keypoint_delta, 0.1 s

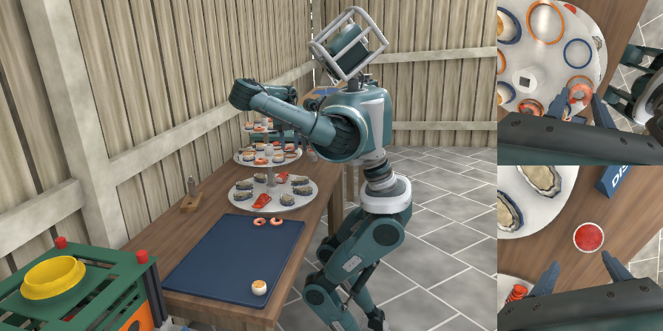R 258 577 1740, -1 100 -1, 92 2 39, 78. L 118 450 1389, 0 100 0, 95 0 -31, 42. Base. Camera 1446, -4 35 94, 99 10 0

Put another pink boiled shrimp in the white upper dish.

R500500500 L499516500496500501504500498
